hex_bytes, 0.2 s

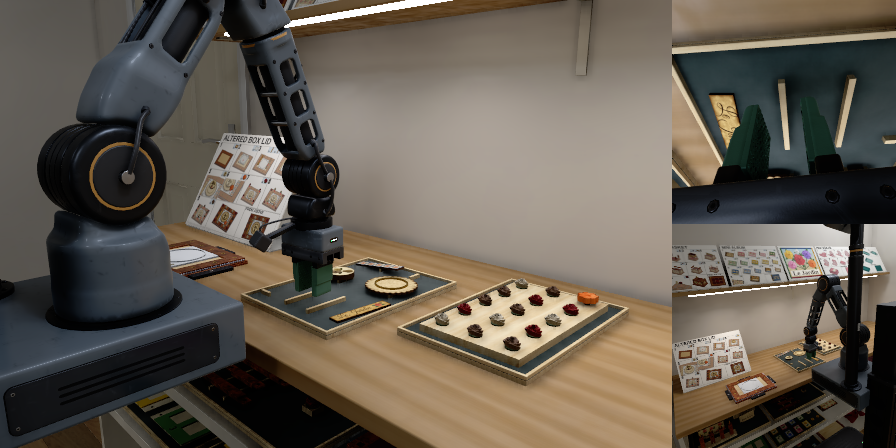R -43 309 890, 0 100 1, -76 -1 65, 29. Base. Camera 1165, 0 22 97, 100 1 0

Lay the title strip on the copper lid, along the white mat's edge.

821646824803813962B1D800800800
